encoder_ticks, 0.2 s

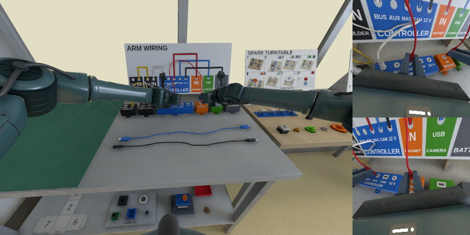R joints 97 40 -107 83 -129 25 53, 702 -167 75, 82 32 -48, 36 -93 0, 11. L joints 106 9 -123 74 -139 31 89, 698 -21 74, 83 -31 -47, -36 -93 0, 11. Torso joints 232. Base. Camera 117 -4 376, 81 -4 -59, -5 -100 0
3157,2504,825,2997,584,2335,2655,11,3254,2152,646,2888,470,2398,3063,11,232,0,0,2048

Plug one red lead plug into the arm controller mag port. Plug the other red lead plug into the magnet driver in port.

3142,2504,830,2993,567,2330,2663,0,3243,2149,643,2883,451,2397,3077,0,233,0,0,2048
